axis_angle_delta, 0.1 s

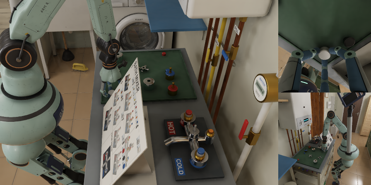R 276 98 28, -1 0 -100, 26 -97 0, 28, tips 0 -23 146, 19 11 146, -19 11 146. Base. Camera 349 -807 827, 4 75 -66, 100 -6 0

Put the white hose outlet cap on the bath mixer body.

position: 0.0 0.0 0.1; gripper: 1.3; thumb: 0.0 0.9 -0.4; index: -1.2 -0.6 -0.5; middle: 1.3 -0.8 -0.6
base: 0.0 0.0 0.0
